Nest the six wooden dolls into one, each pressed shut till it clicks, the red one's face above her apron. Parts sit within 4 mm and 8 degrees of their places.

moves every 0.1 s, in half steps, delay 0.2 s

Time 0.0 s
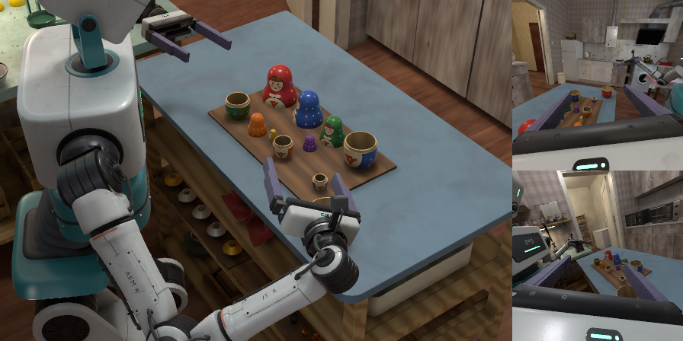C541 R516735524485507599591539511128e460765449 L467744644571507430433479429128e362770653

hold
R501500492 L506508501
R503500479 L519518503
R509500460 L535532505
R512500442 L549548505
R514500427 L559558500
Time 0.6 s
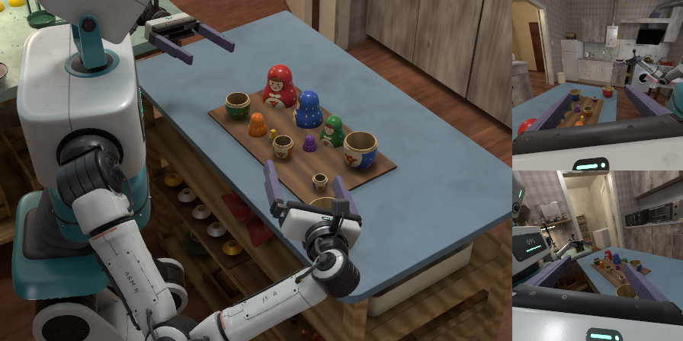C541 R517735519485507599591539511128e460764447 L471748645571507430433479429128e364771654

R515500417 L565560491500498502487
R513500417 L559554486503494508500
R514500427e505464475 L546544486508486517486
R510500444e502462473 L535534489511480525500
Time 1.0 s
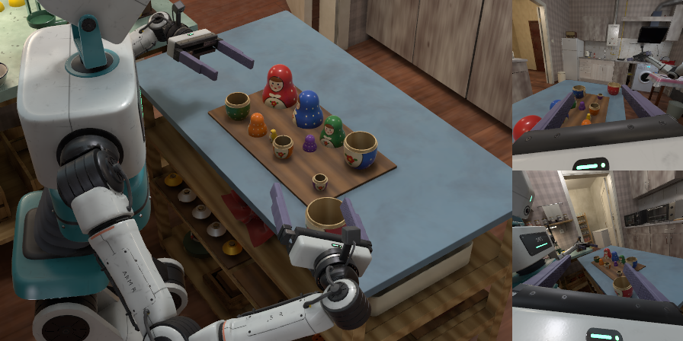C541 R520735502485507599591539511128e460759443 L484761643572509431434478428115e371774656

R507500461e502470482 L525528491512478527486
R503500479e501484490 L519524493512478527500
R501500492 L519522493510478527485
L519520491510480527500
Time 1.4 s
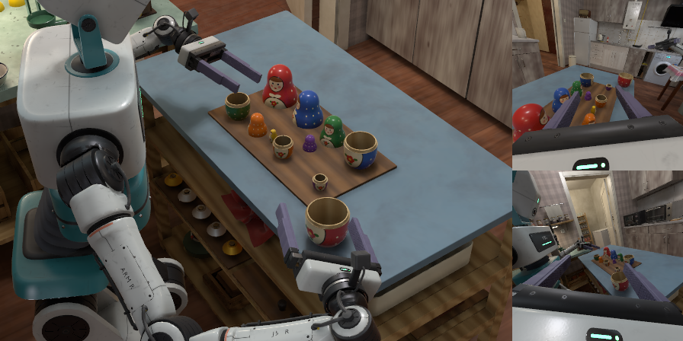C541 R521735493485507599591539511128e461753439 L491768641578531446453473416077e368769661

L517520492512480527486
L517520492512480527500
L517518492510478527486
L515520492510478527500
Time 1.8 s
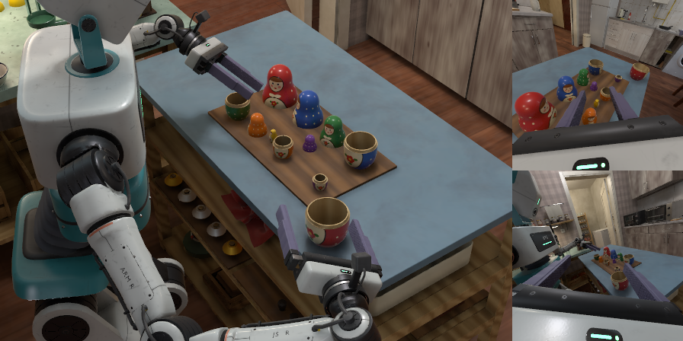C541 R521735492485507599591539511128e461753439 L494772639577549459469473409057e370759672

L515520492510478527486
L515518492509480525500
L513516492509482523500
L510516497509482521500
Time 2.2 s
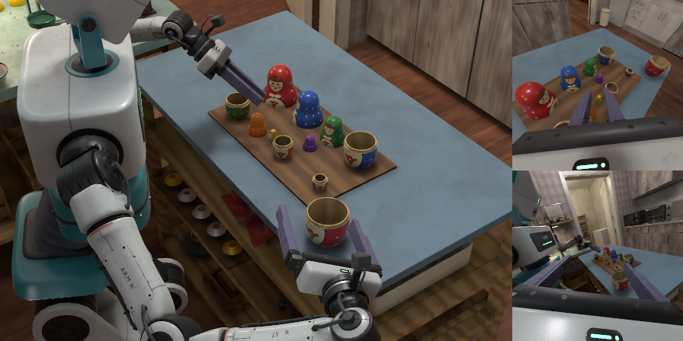C541 R521735492485507599591539511128e461753439 L498776637571566476489476403029e384751683

L510514499507482521500
L510514497507484519500
L509514493507484521500e586550480
L511516490509482523500e603552468
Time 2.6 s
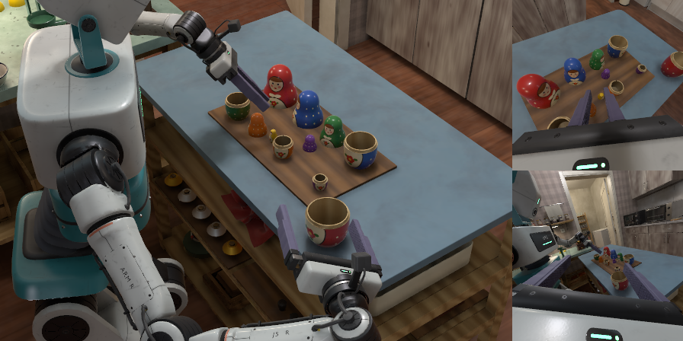C541 R521735493485507599591539511128e461753439 L500779636562578490506482402029e401748687

R500500500 L513518490509482525500e608534465
L511522490510480527500e606522463
L513524488509482525500e594510465
L516530486509486521500e573498474
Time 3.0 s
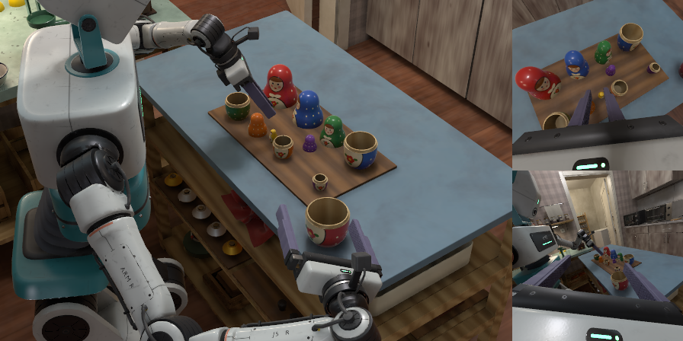C541 R521735493485507599591539511128e461753439 L503784634547588504523492403029e423756680

L513530488506490513500e546492484
L505524493e517494494
L502518498e499492506
L500514500500500500500e495490509
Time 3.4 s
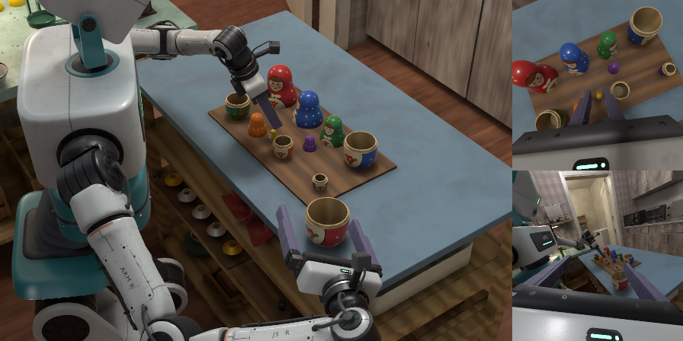C541 R521735492485507599591539511128e461752439 L505790632536592512531500405029e434755676

L500508500e497490506
hold
hold
hold
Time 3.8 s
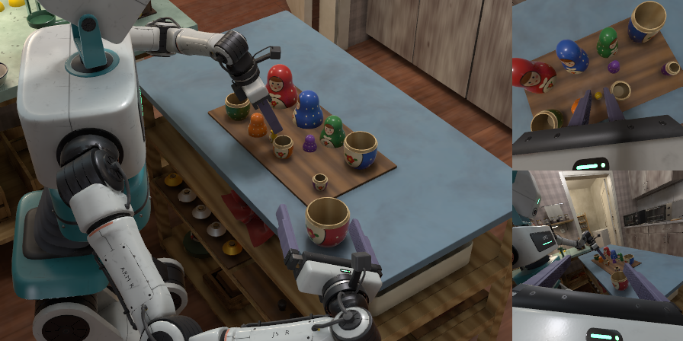C541 R521735493485507599591539511128e460752439 L505792632536592512531500405029e434754677

L500510500
L498518500500500500471
L498520500
L500516500
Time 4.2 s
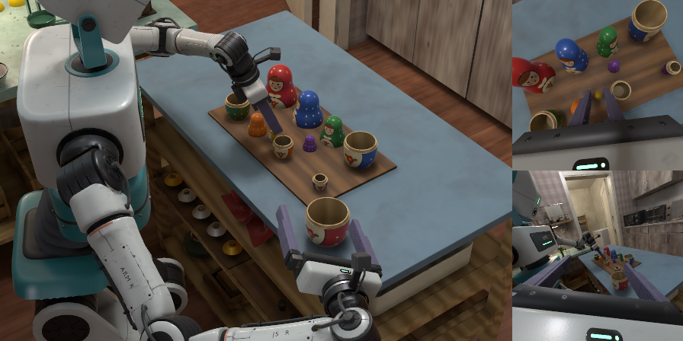C541 R521735493485507599591539511128e460752439 L505794632536593512531500405029e433754677

hold
hold
hold
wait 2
L500490500
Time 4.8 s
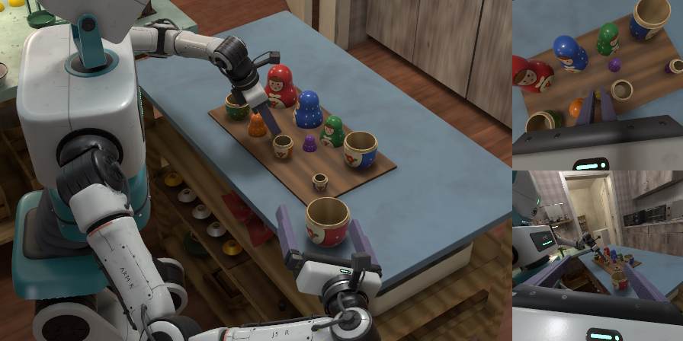C541 R521735492485507599591539511128e460752439 L505795632537592512531500405013e432755677

L500470500500502500500
L503446494500506500500
L508434485500510500500e535460505
L520444469500516500500e543456502
L530466451500522500500e547464491
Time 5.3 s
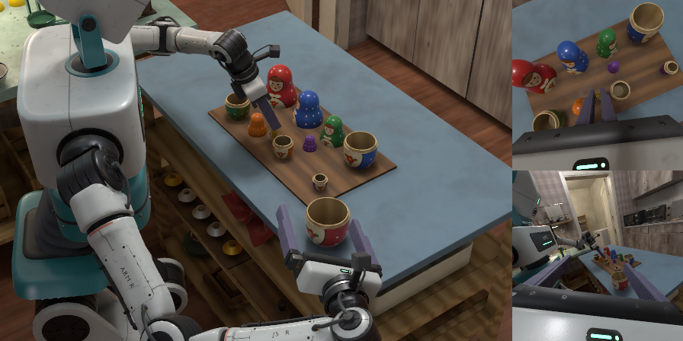C541 R521735493485507599591539511128e461752439 L505787631537592511528500404013e437750678

L541488430500528500500
L551500414498532500500
L556506407498534500500
L556508406500536498500
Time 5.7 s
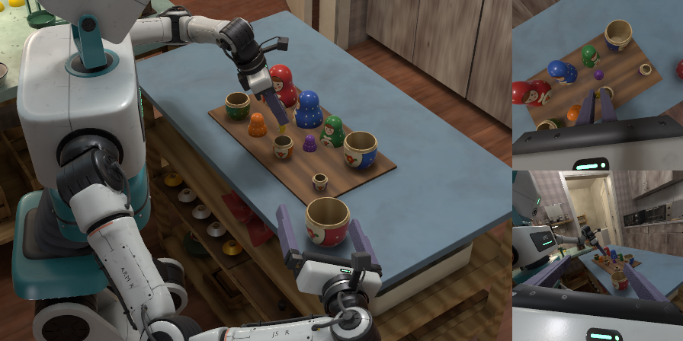C541 R521735493485507599591539511128e461752439 L513781618538592504510500400013e449746672

L556510406500536498500
L554510408498532498500
L546510423498522498500
L536510440500512498500
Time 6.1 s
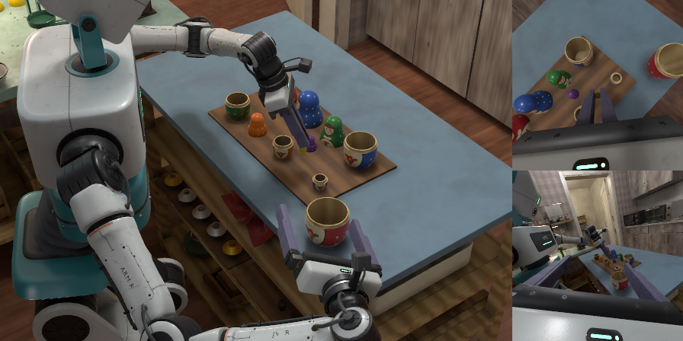C541 R521735493485507599591539511128e461752439 L525783598537593494483500401013e462746658

L521512465
L510514486
L504514497498500498500
L500512500
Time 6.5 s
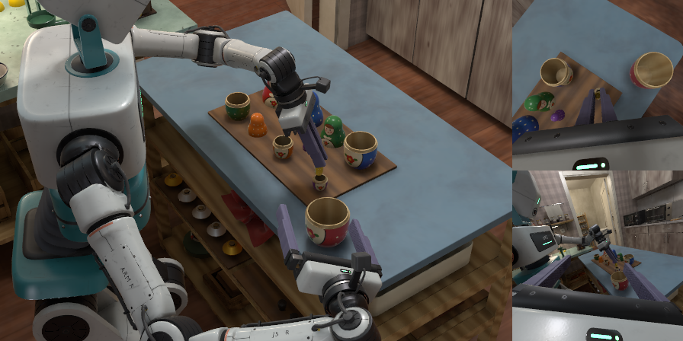C541 R521735492485507599591539511128e461752439 L531785586537593491476500403013e466746651

hold
hold
hold
L500510500500500502500
